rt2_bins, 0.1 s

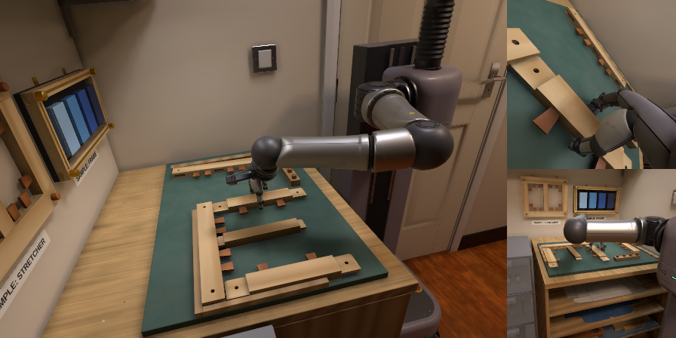R 132 -517 30, 0 0 -100, -100 1 0, 50, tips 12 8 105, 20 70 105, 6 70 106, -8 34 54. Base. Camera 749 -624 449, -87 14 -46, 20 98 -8

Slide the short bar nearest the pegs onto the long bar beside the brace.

0 128 128 135 128 128 128 97 128 128 128 128 128 128 128 128 128 128 128 129 128 128 128
